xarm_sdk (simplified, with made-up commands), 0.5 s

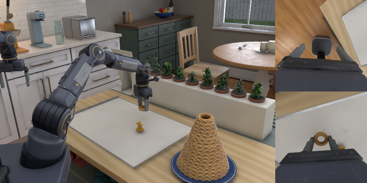R 508 -571 76, 0 0 -100, -87 -50 0, 49. L 443 49 275, 0 0 -100, 0 -100 0, 110. Base. Camera -877 -462 728, 93 -5 -37, -8 -100 -4
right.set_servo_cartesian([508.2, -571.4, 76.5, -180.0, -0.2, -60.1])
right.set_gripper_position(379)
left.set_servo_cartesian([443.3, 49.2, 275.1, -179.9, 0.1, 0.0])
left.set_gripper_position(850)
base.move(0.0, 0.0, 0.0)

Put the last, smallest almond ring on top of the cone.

right.set_servo_cartesian([418.1, -611.2, 154.3, -180.0, -0.1, -60.1])
right.set_gripper_position(303)
left.set_servo_cartesian([443.1, 48.9, 275.1, -179.9, 0.1, 0.0])
